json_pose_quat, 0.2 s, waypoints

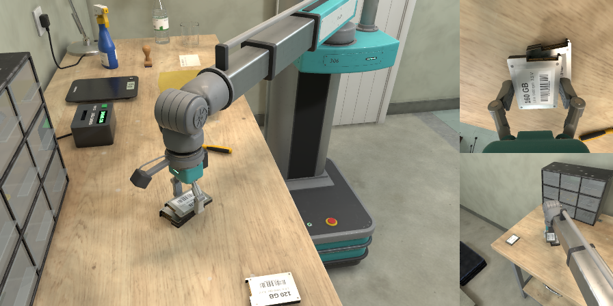R 713 -558 41, 1 -1 -100, -83 -55 -1, 53. Camera 1270 -571 528, -82 14 -56, 17 99 0
{"arm": {"position": [0.713, -0.558, 0.041], "rotation": [0.000, 0.881, -0.472, 0.006], "gripper": 0.053}}

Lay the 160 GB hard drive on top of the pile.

{"arm": {"position": [0.698, -0.570, 0.041], "rotation": [0.000, 0.911, -0.413, 0.004], "gripper": 0.044}}
